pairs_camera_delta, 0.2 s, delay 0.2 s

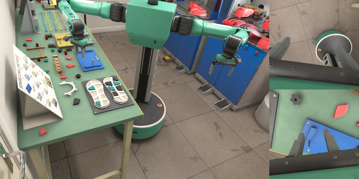R -375 -241 1355, -9 77 63, -84 -40 37, 45. L 529 -102 1222, -9 77 63, -100 -5 -8, 110. Base. Camera 1700, 9 -77 -63

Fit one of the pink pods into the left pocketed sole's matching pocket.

R: position x=-85 y=-40 z=+68 rotation rx=-3.2 ry=+28.3 rz=+23.7 | L: position x=+0 y=+0 z=+0 | base forward=+0 left=+0 turn_left=+0.0
